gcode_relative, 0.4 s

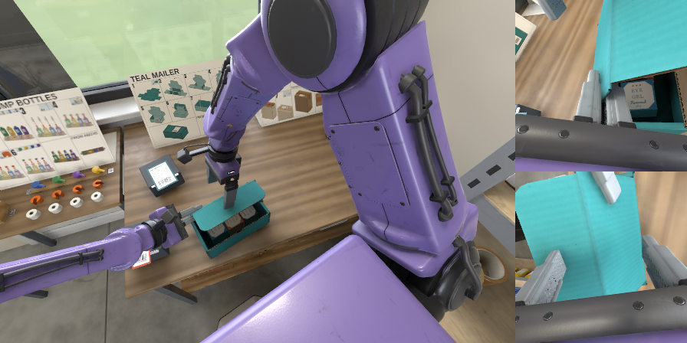R 428 -115 220, -12 26 -96, 99 0 -12, 93. L 438 -40 156, 26 -82 -51, -88 2 -47, 9. Base. Head -32 54. Camera 112 -38 742, 49 -31 -81, -53 -85 0

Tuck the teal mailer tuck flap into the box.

T1 G91 G1 X1.6 Y0.3 Z-28.9 A0.2 B7.9 C0.0 S72.7
T2 G91 G1 X0.0 Y0.0 Z0.0 A0.0 B0.0 C0.0 S6.2
